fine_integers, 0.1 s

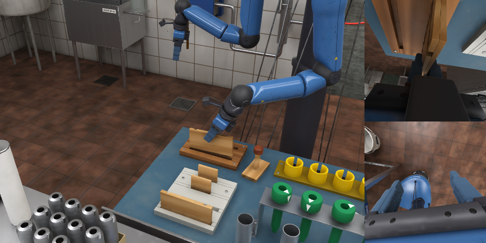R 331 -421 204, 11 -8 -99, -41 -91 3, 94. L 387 133 99, 35 -34 -88, 70 72 0, 16. Base. Camera 840 1169 891, -27 -80 -54, -95 32 -1
33116,-42121,20414,30085,-6363,1918,9400,38687,13297,9904,10056,24670,-2556,1562,0,0,0

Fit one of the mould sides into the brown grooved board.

33103,-42137,20407,30087,-6363,1922,9400,38701,13299,9680,10041,24710,-2662,0,0,-5,0
